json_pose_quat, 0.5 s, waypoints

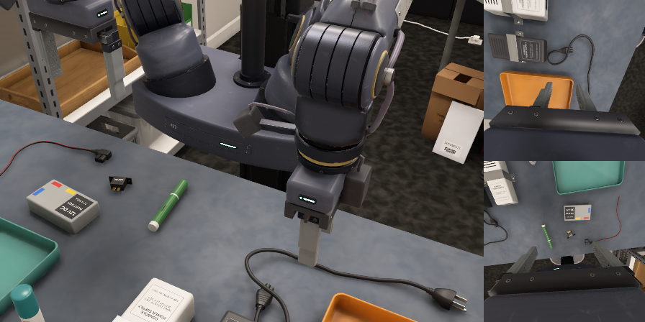R 445 -11 247, 0 0 -100, 0 -100 0, 110. L 480 369 156, -1 0 -100, -100 -8 1, 47. Camera 882 498 584, -69 -40 -61, -50 86 1
{"right": {"position": [0.445, -0.011, 0.247], "rotation": [0.001, 1.000, 0.000, -0.001], "gripper": 0.110}, "left": {"position": [0.480, 0.369, 0.156], "rotation": [0.002, 0.733, -0.680, -0.003], "gripper": 0.047}}

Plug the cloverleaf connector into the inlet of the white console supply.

{"right": {"rotation": [0.000, 1.000, 0.000, 0.000]}, "left": {"position": [0.496, 0.333, 0.119], "rotation": [0.000, 0.449, -0.893, -0.003], "gripper": 0.030}}
